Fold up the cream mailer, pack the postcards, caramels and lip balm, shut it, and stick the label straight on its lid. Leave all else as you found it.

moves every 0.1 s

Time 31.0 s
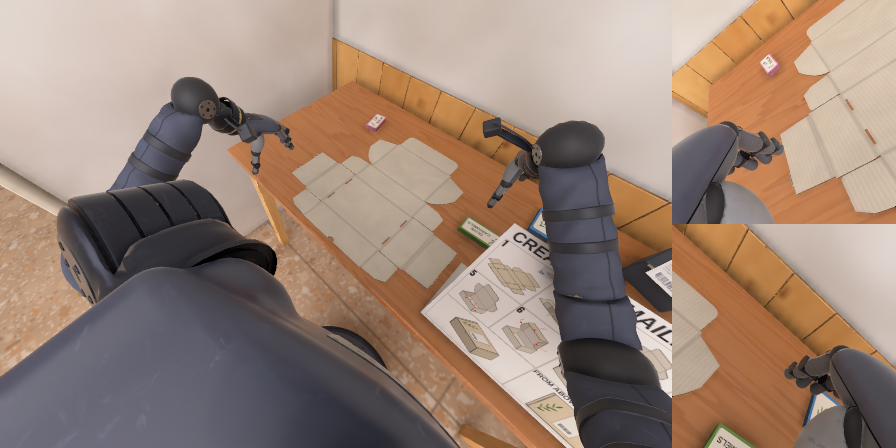C559 R594608340500600500563500577096t515488623i521606624m504606625r487607622l472604602e592596251 L457610365500600500437500423096t515512623i521394624m504394625r487393622l472396602e396597293 E540559

hold
R489494499501496500500e506496499 L504500496501503499500
R471486498503490499500e514489497 L510500491502508498500
R459482497504486499500e518482498 L514500488502510497500
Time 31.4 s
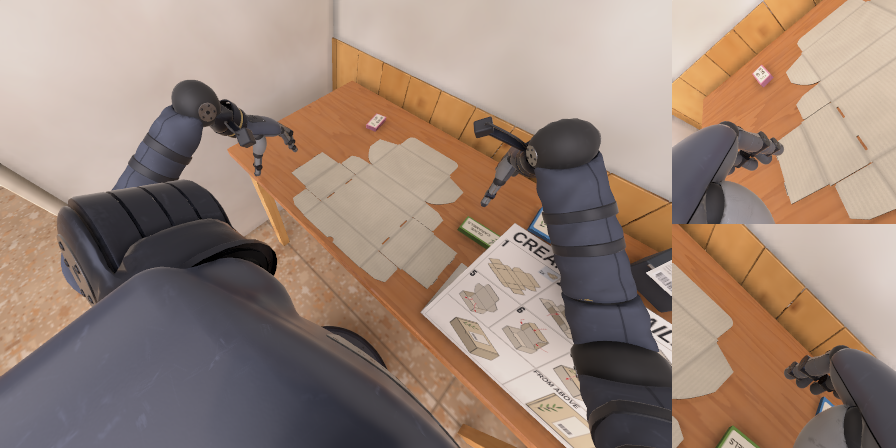C559 R586604340501600503555497583096t515488623i521606624m504606625r487607622l472604602e595594250 L460610363502600502431503428096t515512623i521394624m504394625r487393622l472396602e396597292 E540559

R456481496504485499500e513483501 L515500487502511496500
R456481497503485499500e504489505 L515500487502511496500
R456481498503485499500e503486508 L515500488502511496500
R456481497503485499500e501487509 L515501488502511496500
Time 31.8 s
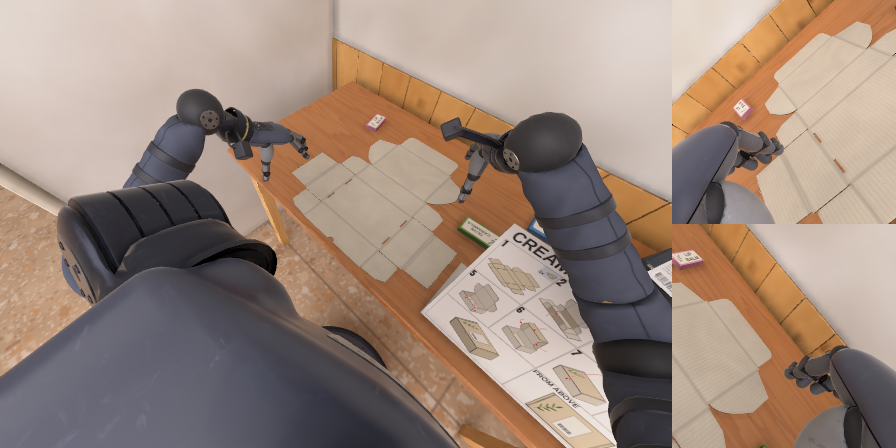C559 R567596339502600509535491593096t515488623i521606624m504606625r487607622l472604602e598587252 L467610358508600504420509441096t515512623i521394624m504394625r487393622l472396602e397599289 E540559

R457481497504485500500e496492510 L515500487502511496500
R457481497504485500500 L515500487502512496500
R457481497504485499500 L515500487502512496500
R457481497503485499500 L515500488502511496500
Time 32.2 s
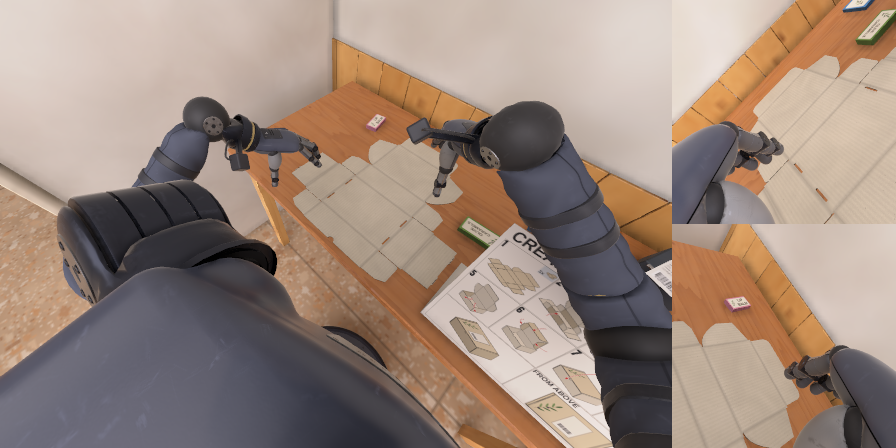C559 R547587337500599515512485598096t515488623i521606624m504606625r487607622l472604602e595584257 L475610352515599506411516456096t515512623i521394624m504394625r487393622l472396602e398601288 E540559

R457481497503485499500 L514500488502511496500
R457481498504485499500 L514501488502511496500
R457481497504485500500e493483515 L515500488503511496500
R469486498503489500500e500480510 L511500491502508497500
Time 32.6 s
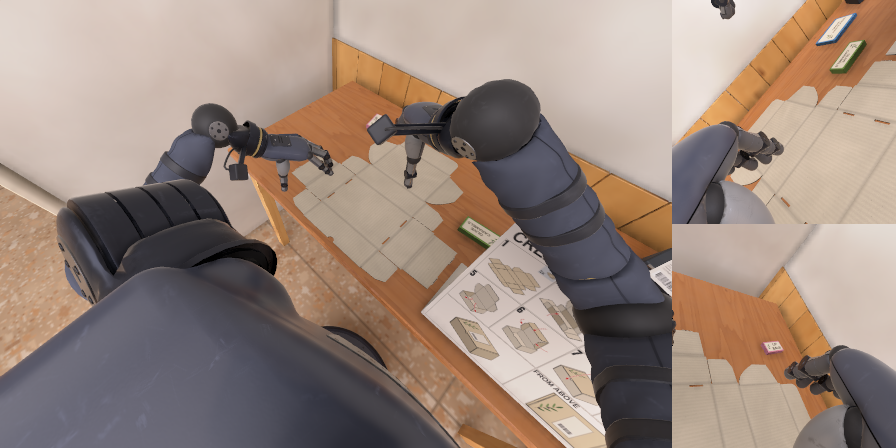C559 R529579336498598520490480597096t515488623i521606624m504606625r487607622l472604602e590579264 L481610347521597507407522472096t515512623i521394624m504394625r487393622l472396602e399602288 E540559

R488494499e501489504 L505500496
hold
hold
hold
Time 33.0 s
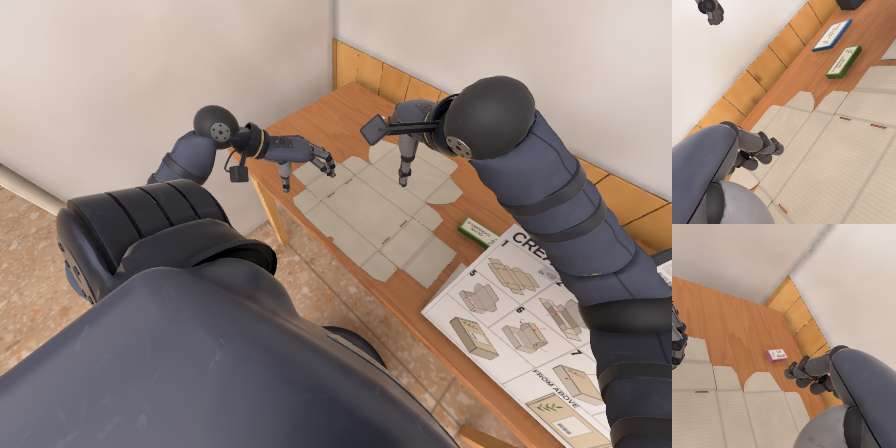C559 R527578336498598521489479597096t515488623i521606624m504606625r487607622l472604602e590576265 L482610347522597506406523473096t515512623i521394624m504394625r487393622l472396602e399602288 E540559

hold
hold
B500500504
B500500510
B500500517
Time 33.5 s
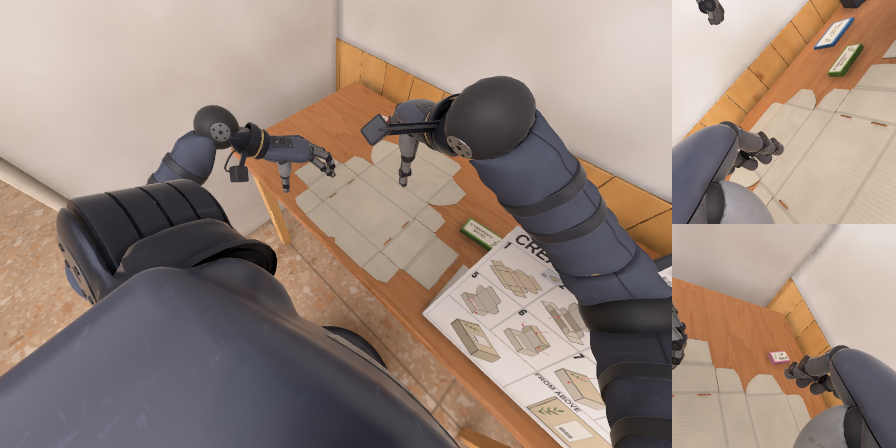C559 R527578336497598521489479597096t515488623i521606624m504606625r487607622l472604602e590577264 L482610347522597506406523473096t515512623i521394624m504394625r487393622l472396602e399602288 E540559

B500500523
R499500500 L499500499 B500500529
R499500500 B500500535
B500500541
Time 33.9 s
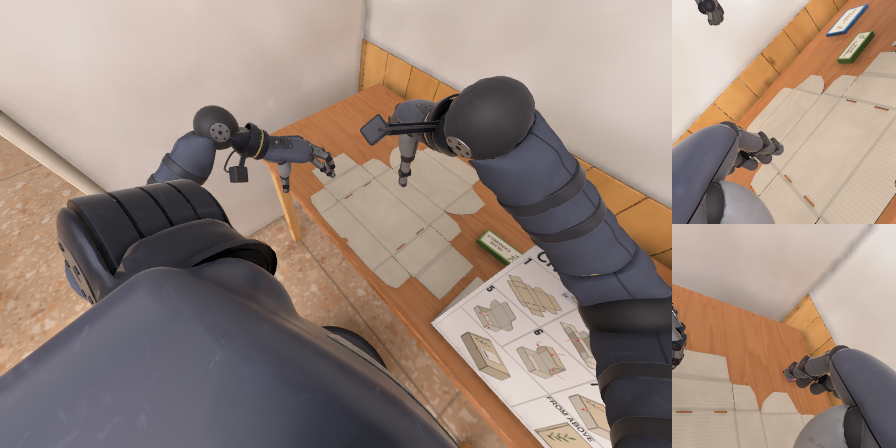C559 R527578336497598521489479597096t515488623i521606624m504606625r487607622l472604602e591577263 L482610346522597506406523473096t515512623i521394624m504394625r487393622l472396602e400603289 E540559

R499499500 L499500500 B500500547
B500500552
B500500557
R499500500500499500500 B500500561
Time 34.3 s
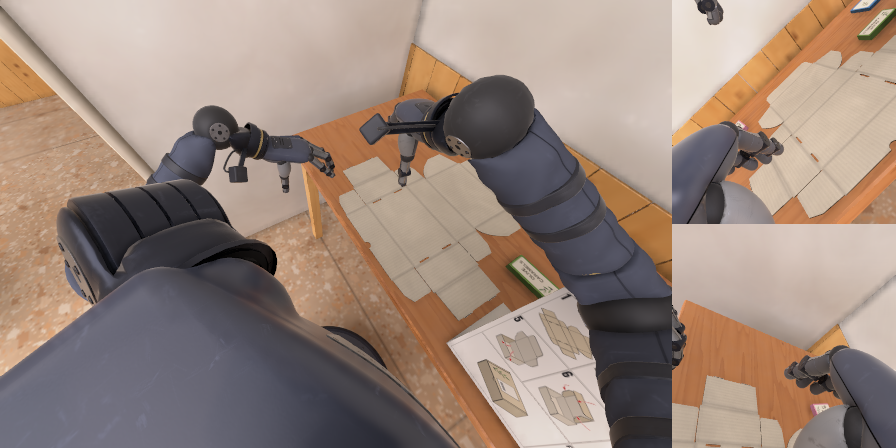C559 R527578336497598521489479597096t515488623i521606624m504606625r487607622l472604602e590576265 L481611347522597506406523473096t515512623i521394624m504394625r487393622l472396602e399603287 E540559

B500500565
B500500569
B500500573
L499499500 B500500576
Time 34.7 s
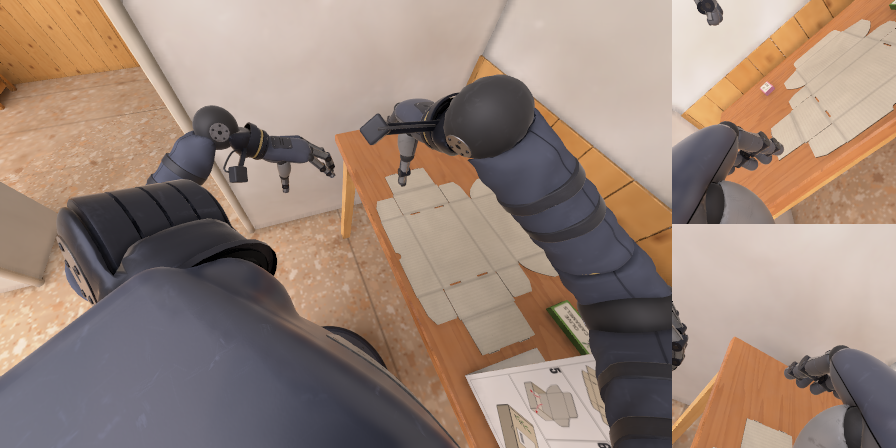C559 R527578336497598520488479597096t515488623i521606624m504606625r487607622l472604602e591576262 L481611347522597506406523473096t515512623i521394624m504394625r487393622l472396602e401603290 E540559

B500500578
B500500580
L500500499 B500500582
B500500584
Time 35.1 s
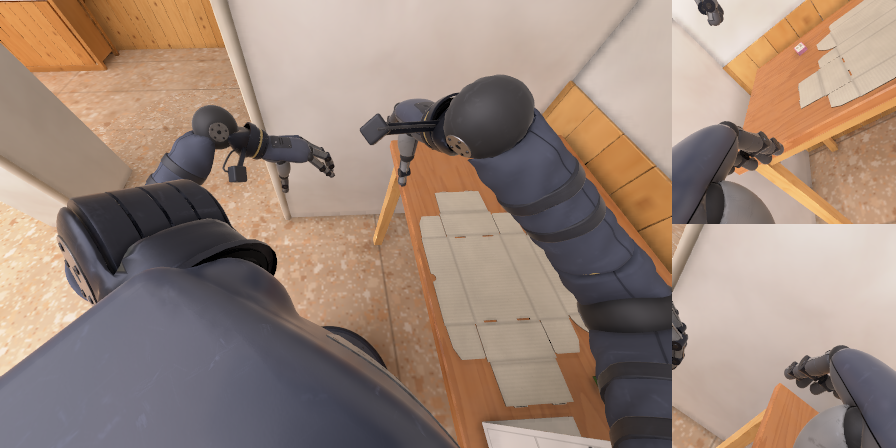C559 R527578336497598520488479597096t515488623i521606624m504606625r487607622l472604602e591576262 L481610346522597506406523473096t515512623i521394624m504394625r487393622l472396602e401602290 E540559

B500500584
B500500584
B500500583
B500500583
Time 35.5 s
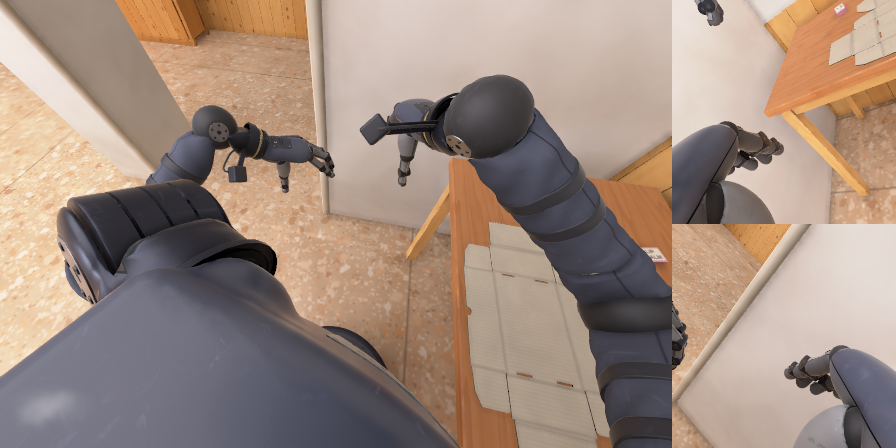C559 R527578336497598520488479597096t515488623i521606624m504606625r487607622l472604602e591577262 L481610346522597506406523473096t515512623i521394624m504394625r487393622l472396602e401603290 E540559

B500500581
B500500579
B500500577
B500500574
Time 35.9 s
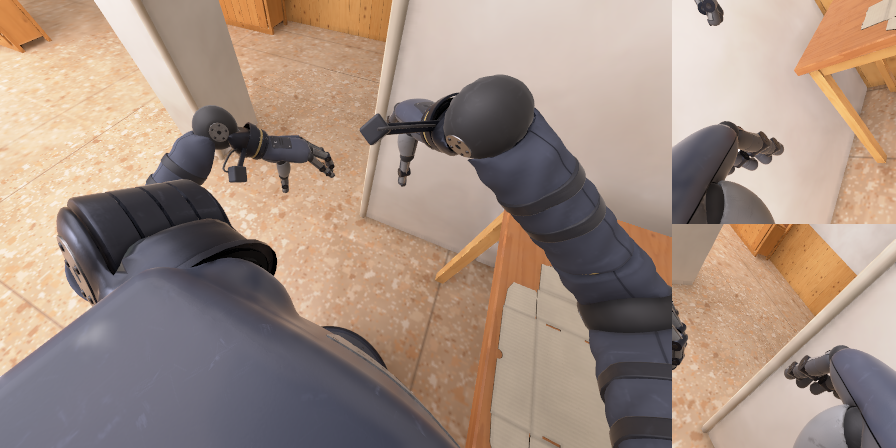C559 R527578336497598520488479597096t515488623i521606624m504606625r487607622l472604602e591576262 L481610346522597506406523473096t515512623i521394624m504394625r487393622l472396602e401603290 E540559

B500500570
B500500566
B500500563
B500500558
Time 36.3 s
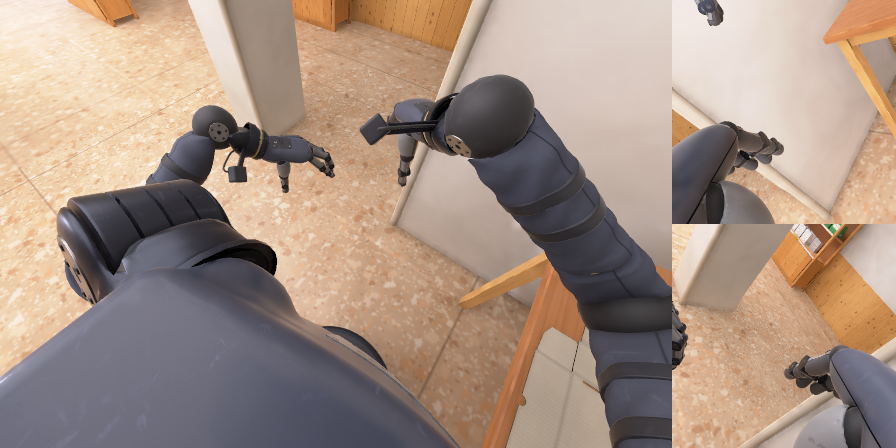C559 R527578336497598520488479597096t515488623i521606624m504606625r487607622l472604602e591576263 L481610346522597506406523473096t515512623i521394624m504394625r487393622l472396602e401603289 E540559

L501500500 B500500553
R501500499 B500500547
B500500542
B500500536
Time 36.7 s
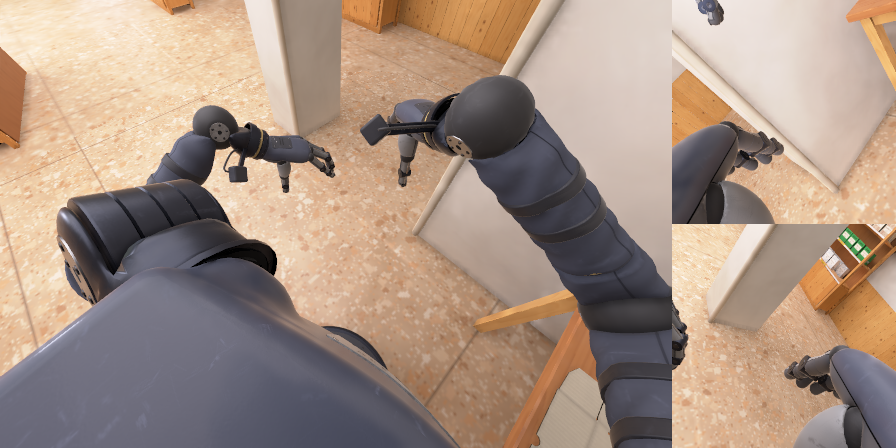C559 R527578336497598520488479597096t515488623i521606624m504606625r487607622l472604602e591577264 L481610347522597506406523473096t515512623i521394624m504394625r487393622l472396602e400603289 E540559

B500500531
B500500525
B500500518
R502500499500501500500 L502499500 B500500511
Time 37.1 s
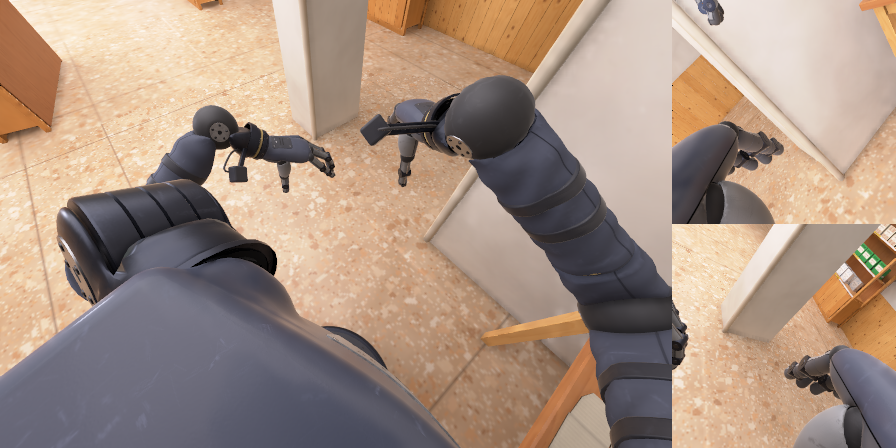C559 R527578336497598520488479597096t515488623i521606624m504606625r487607622l472604602e591577264 L482610347522597506406523473096t515512623i521394624m504394625r487393622l472396602e400603288 E540559

hold
B504500501
R500500500 B511500500
B521500500
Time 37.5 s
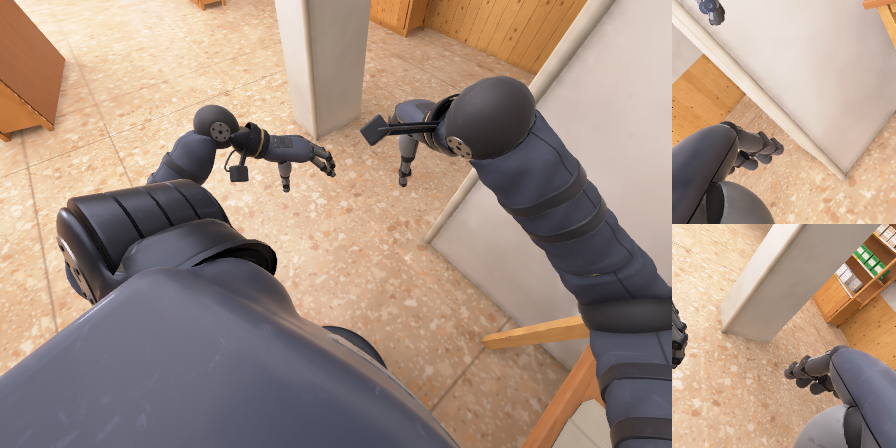C559 R527578336498598521489479597096t515488623i521606624m504606625r487607622l472604602e590577265 L482610347522597507406523473096t515512623i521394624m504394625r487393622l472396602e399603288 E540559

B530500499
L502502502 B539500499
B547500500
B553500500
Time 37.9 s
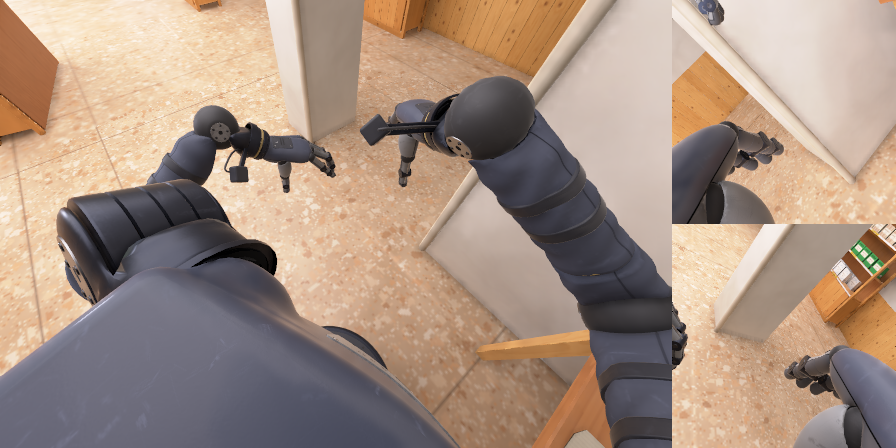C559 R527578336498598521489479597096t515488623i521606624m504606625r487607622l472604602e589577263 L482610347522597506406523473096t515512623i521394624m504394625r487393622l472396602e398603286 E540559

B558500500
B563500500
B566500500
B567500500
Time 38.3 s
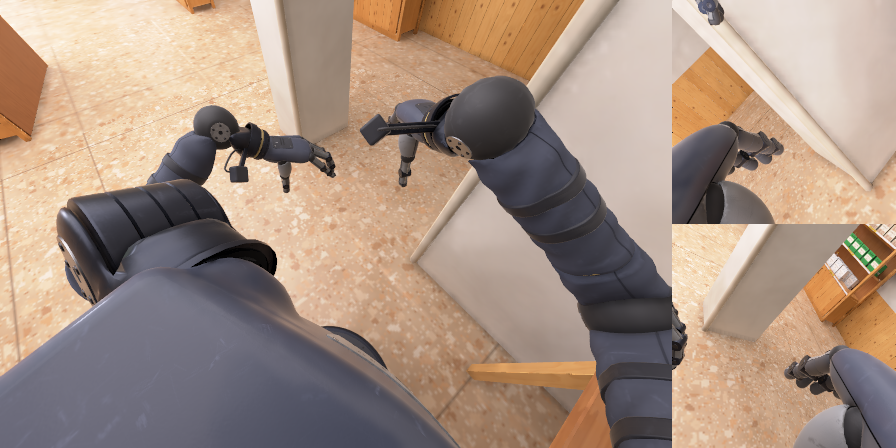C559 R527578336498598521489479597096t515488623i521606624m504606625r487607622l472604602e588577262 L482610347522597506406523473096t515512623i521394624m504394625r487393622l472396602e397603285 E540559

B568500500
B567500500
B564500500
B559500500
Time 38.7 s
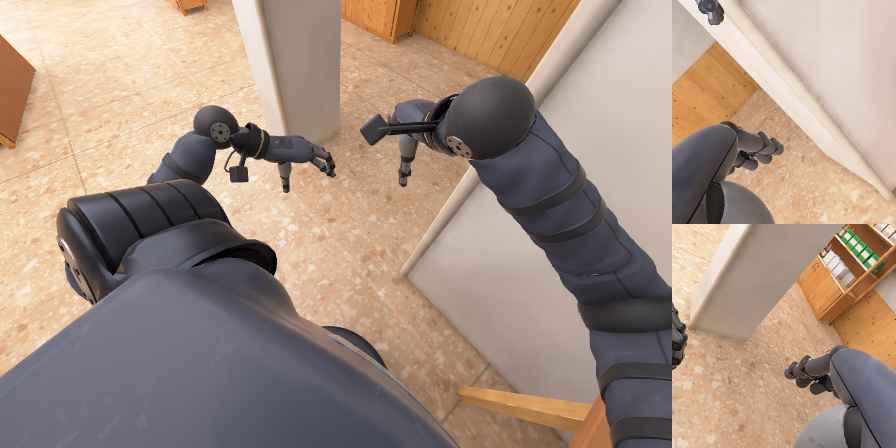C559 R527579336497598520489479597096t515488623i521606624m504606625r487607622l472604602e588577262 L482611346522597506406523473096t515512623i521394624m504394625r487393622l472396602e397602285 E540559

B554500500
B548500500
B541500500
B533500500
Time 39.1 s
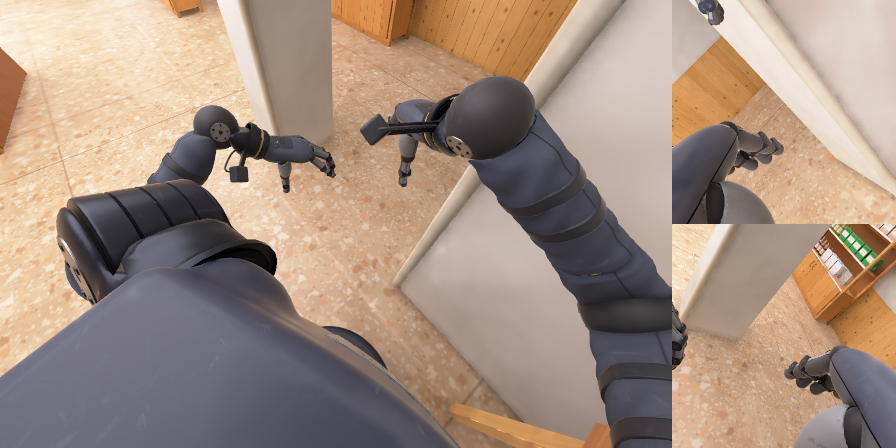C559 R527579336497598520489480597096t515488623i521606624m504606625r487607622l472604602e589577263 L482611346522597506406523473096t515512623i521394624m504394625r487393622l472396602e398602286 E540559

B524500500
B515500500
hold
B500500497
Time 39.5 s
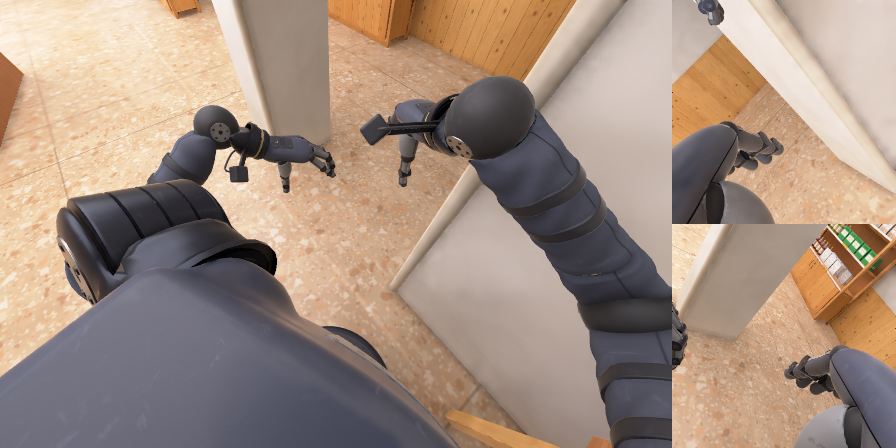C559 R527579336497598520489480597096t515488623i521606624m504606625r487607622l472604602e590577265 L482611346522597506406523473096t515512623i521394624m504394625r487393622l472396602e399602287 E540559

B499500491
B500500484
B500500478
L502500501 B500500472
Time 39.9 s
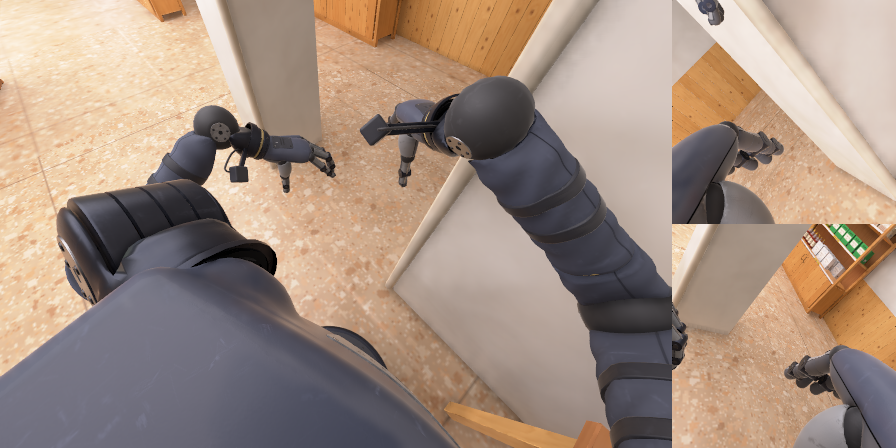C559 R527579336498598520489479597096t515488623i521606624m504606625r487607622l472604602e590577266 L482611346522597506406523473096t515512623i521394624m504394625r487393622l472396602e398602286 E540559

R501499499 B500500467
B500500461
B500500456
L501500500 B500500451
